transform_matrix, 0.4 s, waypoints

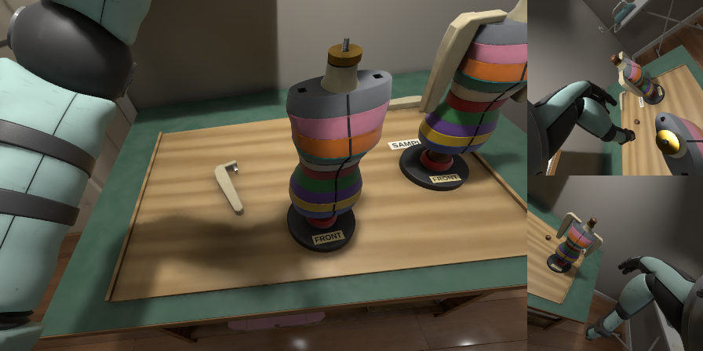R 422 -374 406, 17 2 -98, 98 8 18, 81, tips 13 -20 98, 18 98 99, 3 99 100. L 553 16 393, 3 0 -100, -76 65 -2, 35, tips 13 -6 105, 12 -71 105, 5 -36 63. Base. Head 18 31. Camera 245 26 442, 60 27 -75, 29 -95 -10
right matrix: -0.086 0.981 0.174 0.422 0.996 0.084 0.017 -0.374 0.002 0.175 -0.985 0.406; gripper: 0.081; thumb: 0.013 -0.020 0.098; index: 0.018 0.098 0.099; middle: 0.003 0.099 0.100
left matrix: -0.646 -0.762 0.031 0.553 -0.763 0.647 0.004 0.016 -0.023 -0.021 -1.000 0.393; gripper: 0.035; thumb: 0.013 -0.006 0.105; index: 0.012 -0.071 0.105; middle: 0.005 -0.036 0.063
base: 0.000 0.000 0.000
head: 0.316 0.549

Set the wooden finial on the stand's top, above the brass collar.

right matrix: -0.086 0.981 0.174 0.423 0.996 0.084 0.018 -0.373 0.003 0.175 -0.985 0.407; index: 0.018 0.099 0.098
left matrix: -0.631 -0.776 0.017 0.628 -0.776 0.631 0.004 0.040 -0.014 -0.010 -1.000 0.327; gripper: 0.029; thumb: 0.013 -0.011 0.105; index: 0.012 -0.068 0.105; middle: 0.005 -0.037 0.063
head: 0.314 0.549
